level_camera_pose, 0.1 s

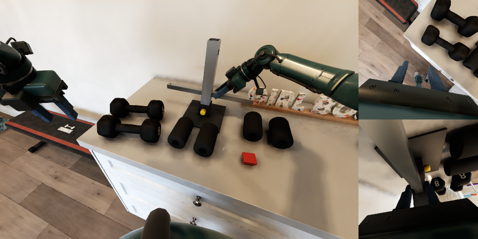R 160 310 540, -60 76 24, -37 1 -93, 34. L -305 233 293, -3 96 28, 99 0 12, 51. Base. Head -7 40. Camera 442, 0 64 77, 100 0 0
R540578385440576524463501407034 L424558323497596528599500512051 B500500500 E500500

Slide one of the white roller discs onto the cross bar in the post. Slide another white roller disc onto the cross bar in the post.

R540577385 L424558323497596528599500512062
